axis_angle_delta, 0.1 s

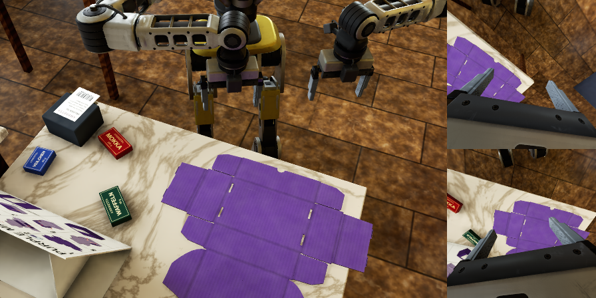R 396 -78 237, 0 0 -100, 0 100 0, 110. L 392 181 240, 0 0 -100, 0 100 0, 110. Base. Camera 1098 -191 987, -60 8 -80, 12 99 2

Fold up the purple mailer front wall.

right position: 0.0 0.0 0.0; rotation: -0.64 0.65 -0.41 0.1
left position: 0.0 0.0 0.0; rotation: -0.53 0.78 -0.35 0.1
base: 2.8 0.1 4.6
